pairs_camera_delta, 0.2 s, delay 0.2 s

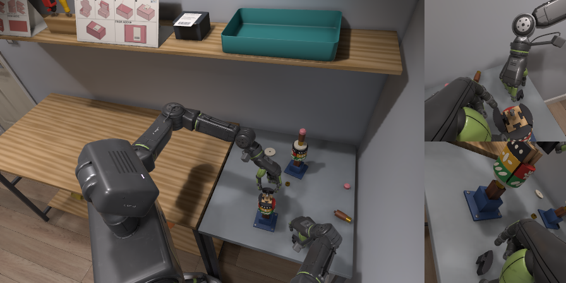R 337 380 1104, 8 70 71, -38 -64 67, 40, tips 15 9 124, 15 85 126, 6 43 74, -10 40 66, -21 39 59. L 218 184 1081, -1 90 43, -96 -12 24, 28, tips 15 -17 124, 15 -75 125, 6 -43 73, -10 -40 65, -22 -39 58. Base. Camera 1889, -11 -69 -72

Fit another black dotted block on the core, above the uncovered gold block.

R: position x=+0 y=+0 z=+0 grip=+1 thumb thumb_x=+0 thumb_y=+0 thumb_z=+0 index index_x=+0 index_y=+0 index_z=+0 middle middle_x=+0 middle_y=+0 middle_z=+0 little little_x=+0 little_y=+0 little_z=+0 | L: position x=+0 y=-2 z=-1 rotation rx=+0.6 ry=+0.2 rz=+0.5 grip=-3 thumb thumb_x=+0 thumb_y=-2 thumb_z=+0 index index_x=+0 index_y=+1 index_z=+0 middle middle_x=+0 middle_y=+0 middle_z=+1 ring ring_x=+0 ring_y=+0 ring_z=+0 little little_x=+0 little_y=+0 little_z=+0 | base forward=+0 left=+0 turn_left=+0.0
